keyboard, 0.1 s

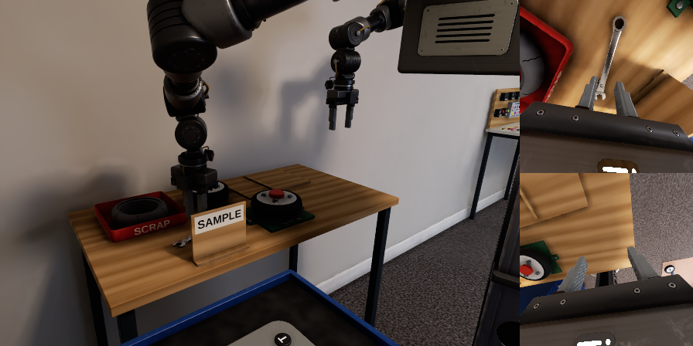R 280 189 1141, 0 100 0, 80 0 60, 70. L -157 353 765, 0 100 0, 86 0 -51, 30. Base. Camera 1255, 0 30 95, 100 -1 0

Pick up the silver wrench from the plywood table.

L> f12 e1
